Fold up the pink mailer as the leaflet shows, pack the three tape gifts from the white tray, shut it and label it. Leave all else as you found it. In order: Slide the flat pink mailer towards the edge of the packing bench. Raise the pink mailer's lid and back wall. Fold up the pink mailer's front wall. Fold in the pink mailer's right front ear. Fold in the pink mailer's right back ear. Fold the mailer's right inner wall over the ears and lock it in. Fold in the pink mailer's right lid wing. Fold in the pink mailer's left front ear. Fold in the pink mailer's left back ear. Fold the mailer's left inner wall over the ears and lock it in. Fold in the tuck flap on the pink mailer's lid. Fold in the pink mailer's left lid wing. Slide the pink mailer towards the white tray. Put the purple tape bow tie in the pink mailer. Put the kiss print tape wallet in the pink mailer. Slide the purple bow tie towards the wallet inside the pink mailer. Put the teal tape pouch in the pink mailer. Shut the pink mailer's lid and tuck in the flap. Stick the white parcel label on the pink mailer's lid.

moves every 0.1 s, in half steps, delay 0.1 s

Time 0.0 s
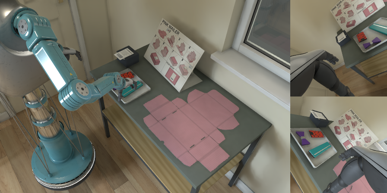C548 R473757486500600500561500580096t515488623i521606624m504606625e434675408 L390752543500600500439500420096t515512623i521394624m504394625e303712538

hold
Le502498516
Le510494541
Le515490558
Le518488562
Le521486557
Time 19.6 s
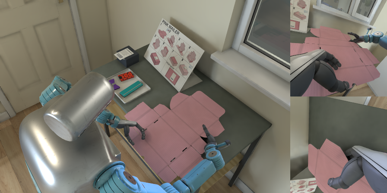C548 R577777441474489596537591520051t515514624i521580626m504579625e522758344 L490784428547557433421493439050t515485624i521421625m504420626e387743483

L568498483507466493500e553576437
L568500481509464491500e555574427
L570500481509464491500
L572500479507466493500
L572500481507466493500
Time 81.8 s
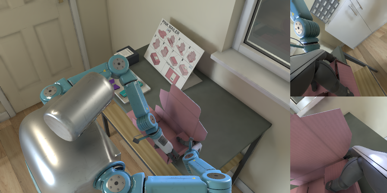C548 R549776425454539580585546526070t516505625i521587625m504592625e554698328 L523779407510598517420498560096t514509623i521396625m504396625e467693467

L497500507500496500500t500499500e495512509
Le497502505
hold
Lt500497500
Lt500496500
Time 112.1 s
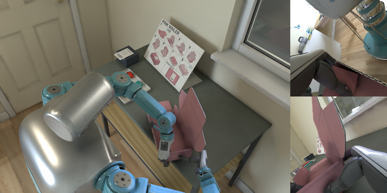C548 R551781413430529565565491575088t515495624i521598625m504598626e550721319 L524785401524597505529489595042t513503625i521449625m504443625e469715462

L495500505504534499500t499498500i500502499e503520483
L497500507504532499500t498498500e503522483
L497500509504532497500t498499500i500501500e503520483
Rt500501500 L499500506504530497500t498500500m500499500e503516481
L499500506504526497500t498500500i500501500
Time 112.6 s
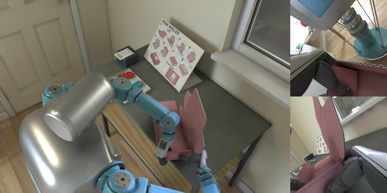C548 R551781413430529565565491575089t515494624i521598625m504598626e550721318 L523785403525597500556485582043t516504625i521448626m504443625e469720458

L499502506502522498500t498500500
R498502498502502500500 L503502508500518498500
R495502497504504501500 L503500506500516498500
R495502495505504503500 L503502506499516496500t497499500i500502499
R493502495505504503500i500497501 L505502507499516496500
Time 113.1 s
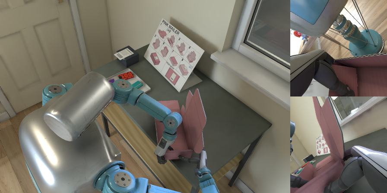C548 R551781413431528567567490574089t515495624i521601625m504598626e550722318 L523785404527596496569484571047t518506625i521447626m504443625e470721456

R493504495505504503500 L505502507500514498500
R493504495504504501500i500495501 L507502507500510498500t496498500
R495504495502504502500i500495501 L507500507500508498500
R495504495503504504500 L507500507502508500500
L507502505502506500500
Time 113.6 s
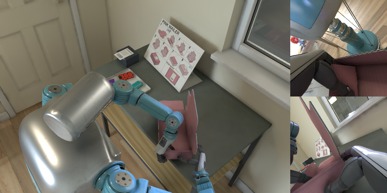C548 R550782412433524571570489570089t515496624i521601625m504598626e548724315 L524785405528596492575483563047t518505625i522445626m504443625e471721454

Ri500494501
R496502499i500493501m500500499 Lt497500500
Ri500492502
Lt500499500i500493501m500492500
Ri500492502 L502500502t500499500m500493499
